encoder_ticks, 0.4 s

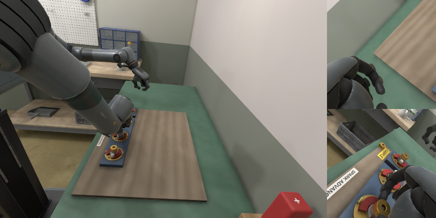R joints 97 38 -130 104 16 10 63, 437 46 50, 0 3 -100, -7 100 3, 10, tips 16 28 108, 25 63 109, 6 45 63, -13 42 57. L joints -11 59 2 119 56 -60 4, 499 386 109, 0 0 -100, -96 29 0, 5, tips 17 -31 107, 25 -62 109, 6 -43 74, -13 -40 67. Torso joints 743. Base. Camera 558 -513 512, 8 86 -51, 99 -4 10
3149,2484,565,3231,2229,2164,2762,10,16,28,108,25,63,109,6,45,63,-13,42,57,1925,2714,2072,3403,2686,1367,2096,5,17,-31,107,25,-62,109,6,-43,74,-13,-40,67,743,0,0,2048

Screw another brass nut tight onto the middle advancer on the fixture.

3012,2579,703,3366,2241,1816,2877,0,20,44,100,24,47,100,6,45,63,-13,41,58,1925,2714,2072,3403,2685,1367,2096,5,17,-31,108,25,-61,109,6,-43,75,-13,-40,67,744,0,0,2048
